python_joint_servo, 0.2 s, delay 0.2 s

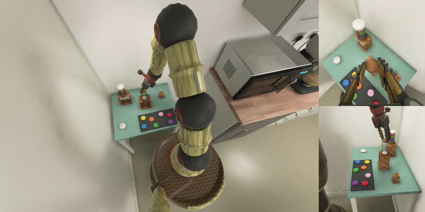R joints 10 26 17 113 79 16 63, 612 -23 257, 36 22 -91, 51 -86 0, 37. Torso joints 411. Camera 36 159 1083, 41 -23 -88, -49 -87 0
arm.servo_j([0.174, 0.458, 0.303, 1.980, 1.383, 0.286, 1.100])
arm.gripper.move(0.037)
torso.move(0.411)

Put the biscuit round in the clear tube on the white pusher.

arm.servo_j([0.174, 0.463, 0.315, 1.970, 1.398, 0.284, 1.084])
arm.gripper.move(0.053)
